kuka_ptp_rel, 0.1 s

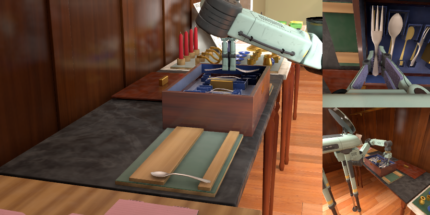R joints -41 110 69 126 61 95 89, 534 -163 896, 0 0 -100, -3 100 0, 8. Torso joints 544. Base. Camera 265 1359 1197, 31 -91 -28, -95 -31 -2

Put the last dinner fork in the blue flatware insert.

PTP_REL {A1 0.03, A2 -0.23, A3 0.39, A4 0.29, A5 0.38, A6 -0.27, A7 -0.13}
GRIP(0.0)
